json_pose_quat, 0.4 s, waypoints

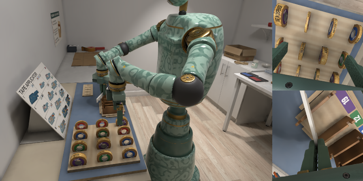R 460 -73 105, 0 0 -100, -92 40 0, 4. L 399 276 170, 0 0 -100, -6 100 0, 110. Base. Camera 448 948 602, -17 -89 -43, -99 17 4
{"right": {"position": [0.460, -0.073, 0.105], "rotation": [0.001, -0.547, 0.837, -0.001], "gripper": 0.004}, "left": {"position": [0.399, 0.276, 0.170], "rotation": [0.001, -0.031, 1.000, 0.001], "gripper": 0.110}, "base": [0.000, 0.000, 0.000]}

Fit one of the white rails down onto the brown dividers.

{"right": {"position": [0.463, -0.033, 0.102], "rotation": [0.000, -0.715, 0.699, -0.001], "gripper": 0.000}}
